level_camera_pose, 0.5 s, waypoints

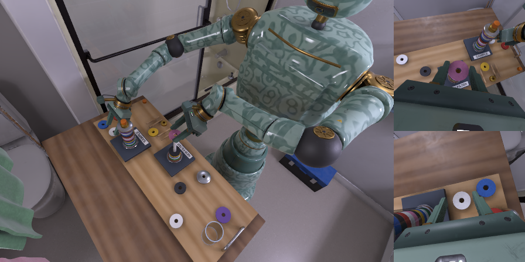R -303 705 512, -40 85 -36, -66 0 75, 60. L -18 556 396, -65 74 -16, -22 3 98, 46. Base. Camera 1597, 9 80 59, 99 -11 0
R424676378460585464434500575060 L496639349435574484478503598046 B500500500

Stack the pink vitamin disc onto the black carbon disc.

L495651349435574484478502598038
